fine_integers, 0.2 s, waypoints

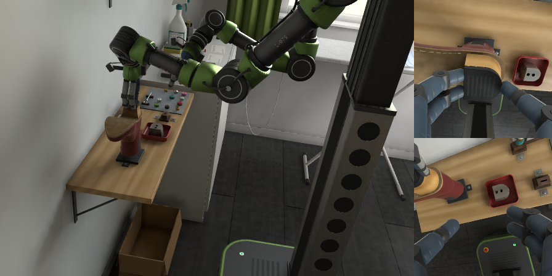R 499 -112 1052, 38 11 -92, -17 -97 -18, 60, tips 0 -39 146, 12 37 146, -12 38 147. L 618 13 1012, -1 0 -100, -3 -100 0, 41, tips 0 29 144, 12 -29 146, -12 -29 146. Camera 278 1272 1674, 5 -86 -52, -99 -12 10
49866,-11232,105216,-29220,3094,-5666,5965,0,-3902,14567,1152,3749,14648,-1151,3797,14675,61754,1325,101184,31405,-419,-152,4110,0,2915,14404,1151,-2913,14567,-1152,-2896,14594

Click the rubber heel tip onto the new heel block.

49909,-11206,105159,-29368,3096,-5728,5998,0,-3951,14568,1152,3784,14652,-1151,3855,14679,61752,1437,101150,31458,-315,21,4903,0,3374,14412,1152,-3354,14581,-1152,-3338,14607
